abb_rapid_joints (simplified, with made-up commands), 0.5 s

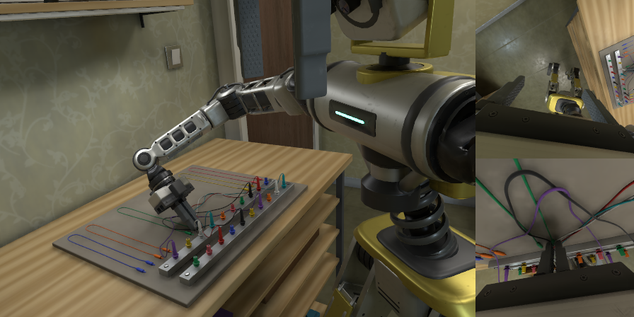R joints 56 71 -79 79 118 -91 51, 322 -374 829, -42 52 -74, -77 -64 -1, 6. L joints 160 40 -113 101 145 -106 58, 295 173 1268, 0 0 -100, 0 -100 0, 110. Torso joints 407. Base. Camera 411 460 1312, -24 -90 -36, -95 29 -10
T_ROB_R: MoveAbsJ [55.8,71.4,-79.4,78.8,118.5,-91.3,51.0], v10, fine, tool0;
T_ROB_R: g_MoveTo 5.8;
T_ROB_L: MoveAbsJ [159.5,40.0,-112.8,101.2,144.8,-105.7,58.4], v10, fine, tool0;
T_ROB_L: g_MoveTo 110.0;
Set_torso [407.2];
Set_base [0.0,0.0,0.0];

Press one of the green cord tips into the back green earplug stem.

T_ROB_R: MoveAbsJ [58.5,75.9,-76.3,84.4,119.9,-95.2,49.9], v100, fine, tool0;
T_ROB_R: g_MoveTo 0.0;
